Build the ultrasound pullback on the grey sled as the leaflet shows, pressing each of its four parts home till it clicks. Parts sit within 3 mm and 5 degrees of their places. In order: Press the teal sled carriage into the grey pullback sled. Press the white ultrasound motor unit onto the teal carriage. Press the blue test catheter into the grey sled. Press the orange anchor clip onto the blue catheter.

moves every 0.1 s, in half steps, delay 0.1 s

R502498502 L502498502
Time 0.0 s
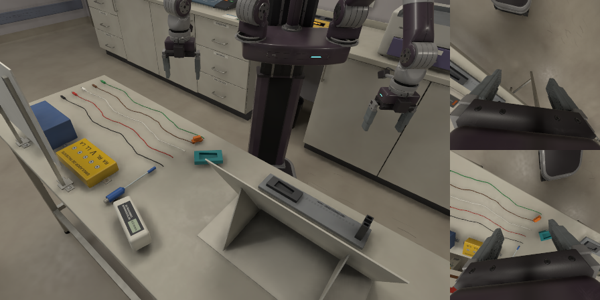C541 R461608473500600499600500497094e495501508 L621621420500600500600500497094e620518472

B504500496
B514498487
B527496475
B539494464
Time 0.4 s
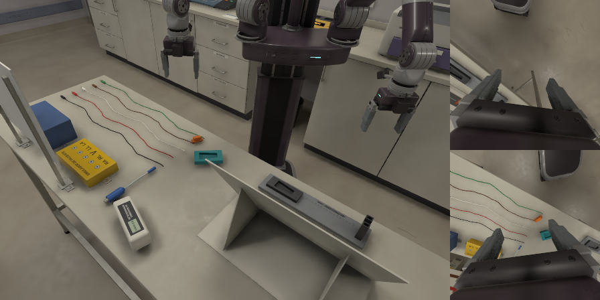C541 R459607473500600499600500494094e494501507 L618620416500600499600500495094e619518469

B548493455
B554492450
B555492448
B552492451
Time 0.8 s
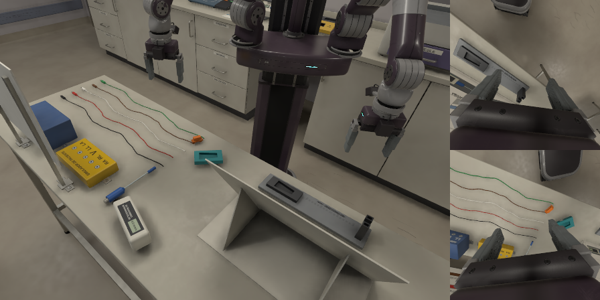C541 R445608467500600500598500481094e485501498 L595621389500600500598500481094e604518445

B545493457
B536495466
B524497477
B511498490
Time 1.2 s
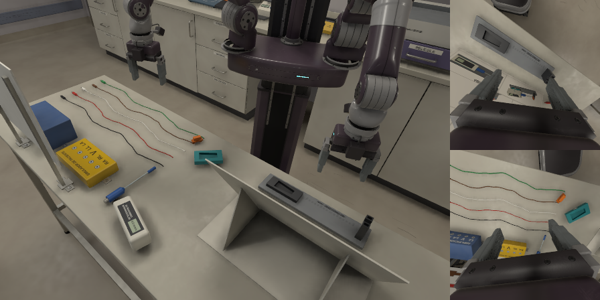C541 R432608465500600500595500470094e476500490 L571621370501600500595499470094e587518423

hold
hold
hold
hold
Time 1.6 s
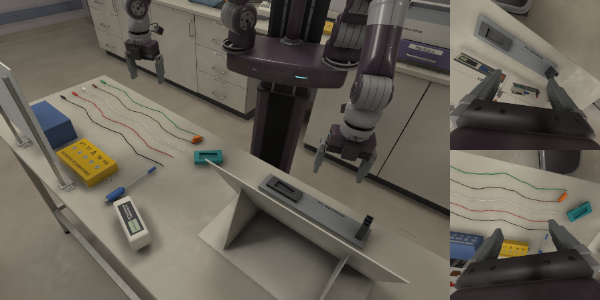C541 R432608466500600499595500469094e474500489 L570620370500600499595500469094e584518420

hold
hold
hold
hold
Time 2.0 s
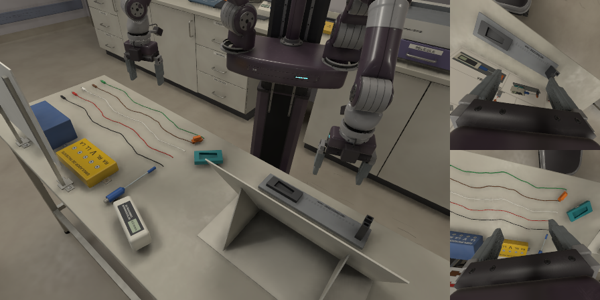C541 R431608465500600500595500469094e474501489 L570621369500600500595500469094e584518420

R517508494500486500500
R531524480500468500500
R551540464500446500500
R570554455500428500486
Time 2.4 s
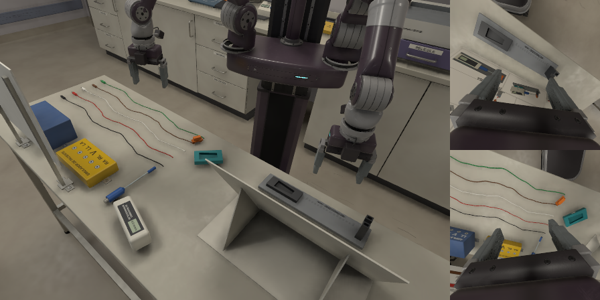C541 R435612462500600500599500485094e474501487 L570621369500600499595500469094e584518420

R581560450500418500500
R585564448498414500500
R586566444498412500500
R588568445498408500500
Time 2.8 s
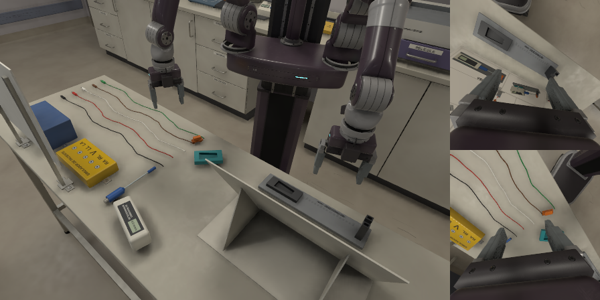C541 R452625451499600500590500543080e476506477 L570621369500600499595500469094e584518420

R588570445498408498500
R586568444498410498500
R584564446498414500500
R579560450498420500500
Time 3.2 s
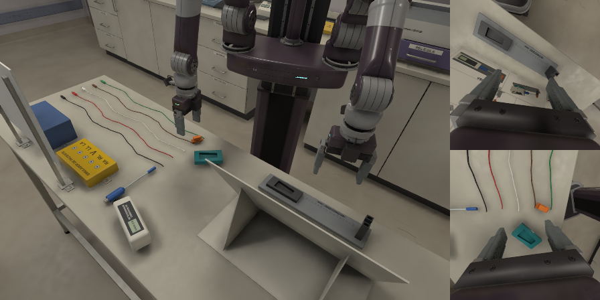C541 R470640438499600501544500590080e481516461 L570621369500600499595500469094e584518420

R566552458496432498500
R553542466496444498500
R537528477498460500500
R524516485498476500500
